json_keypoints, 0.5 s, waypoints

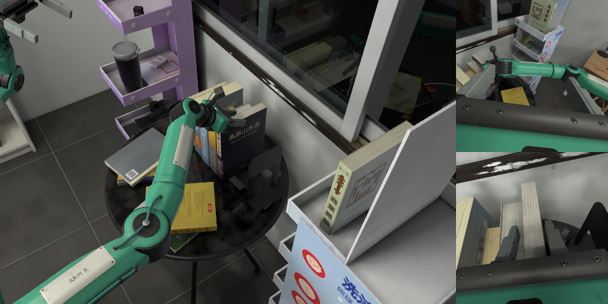R 900 87 251, 85 1 -53, 1 -100 0, 40. L 493 253 634, 52 -78 -34, -82 -57 6, 110. Camera 373 -647 1118, 37 55 -75, 83 -56 -1
{"right": {"points": [798.7, 86.1, 315.0, 899.9, 117.3, 251.1, 900.4, 57.0, 250.9]}, "left": {"points": [430.4, 346.8, 675.0, 440.2, 215.8, 638.0, 546.4, 290.4, 630.4]}}

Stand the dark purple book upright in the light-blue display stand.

{"right": {"points": [798.9, 84.3, 326.5, 900.2, 95.4, 262.3, 900.4, 75.1, 262.3]}, "left": {"points": [430.4, 346.8, 675.0, 440.2, 215.8, 638.0, 546.4, 290.4, 630.6]}}
